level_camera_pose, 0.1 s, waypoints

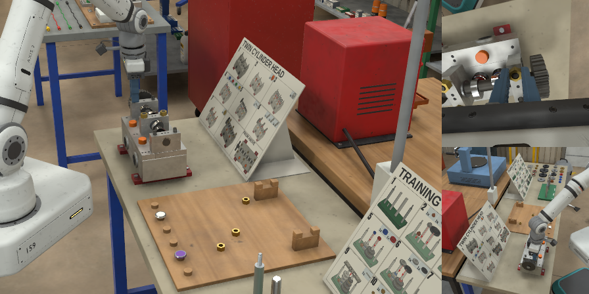R -229 722 1707, 0 100 0, -24 0 97, 16. Base. Camera 871, 1 46 89, 100 -2 0
R443681677500600500476500597016 B500500500

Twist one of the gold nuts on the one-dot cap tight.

R443680677500600500477500597000
